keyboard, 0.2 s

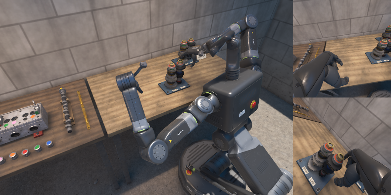R 242 645 1050, -19 97 15, -74 -24 62, 47, tips 15 7 124, 12 94 124, 6 44 74, -10 40 66, -21 40 59. L -76 586 716, 40 87 30, 60 0 -80, 27, tips 15 -18 124, 15 -76 125, 7 -43 74, -10 -40 66, -21 -39 59. Base. Camera 842, -3 67 74, 100 5 0

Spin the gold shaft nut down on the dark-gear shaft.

R> a1 s15 x5 index 1 -3 0 L> d1 x1 B 0 0 -0.1
